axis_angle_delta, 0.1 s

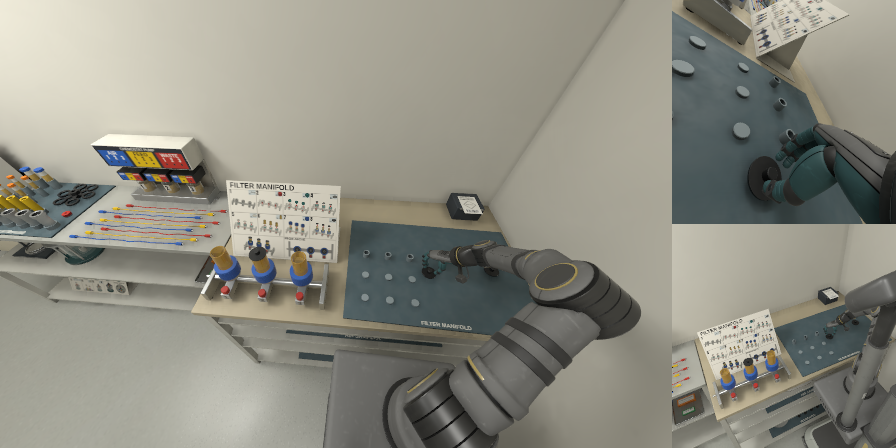R 499 -128 845, 0 0 -100, 67 74 0, 28, tips 13 19 104, 18 59 106, 3 60 105. Base. Camera 19 167 1551, 68 8 -73, 11 -99 0

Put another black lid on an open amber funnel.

position: 0.0 0.0 -1.3; rotation: -0.62 -0.77 -0.17 0.1; thumb: 0.0 0.0 0.0; index: 0.0 -0.1 0.0; middle: 0.0 0.0 0.0
